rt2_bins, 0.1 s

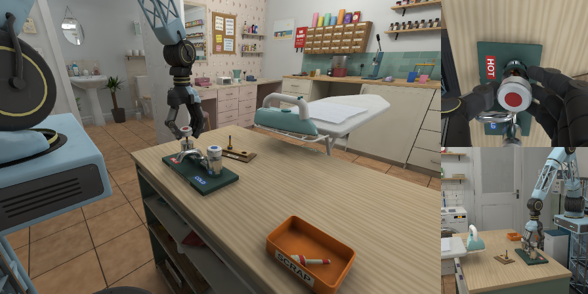R 509 199 123, 0 0 -100, 100 -4 0, 39, tips 0 -32 176, 30 26 177, 0 30 179, -30 26 178. Camera 129 -455 386, 59 70 -40, 76 -65 -1

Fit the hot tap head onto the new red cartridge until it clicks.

0 128 128 128 128 134 128 215 128 128 128 128 128 128 128 128 128 128 128 128
